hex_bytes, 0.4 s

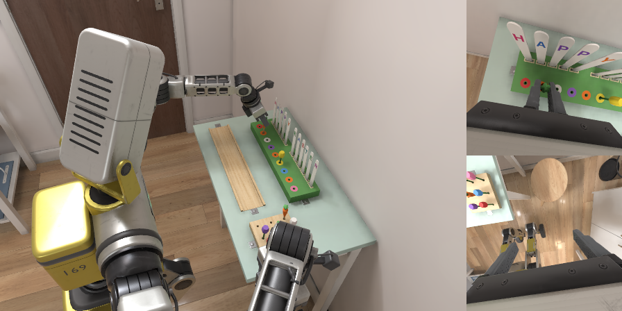R 92 685 268, 0 100 0, 37 0 -93, 110. L 128 852 1004, 43 89 14, 30 1 -95, 15. Base. Camera 947, 1 72 69, 100 -1 0

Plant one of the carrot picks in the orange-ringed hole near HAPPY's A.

8008008008008008000007C67FE86B800800800FFF800800800
